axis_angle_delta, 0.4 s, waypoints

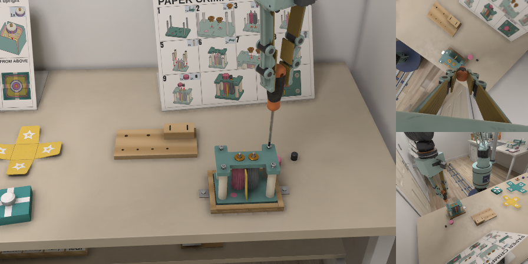R 553 -703 292, -1 0 -100, 50 -87 0, 31. Base. Camera -322 -510 869, 77 -3 -63, -5 -100 0

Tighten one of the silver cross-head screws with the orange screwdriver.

position: 0.0 0.1 -0.3; rotation: 0.00 -0.01 -1.00 38.7; gripper: 2.2
base: 0.0 0.0 0.0
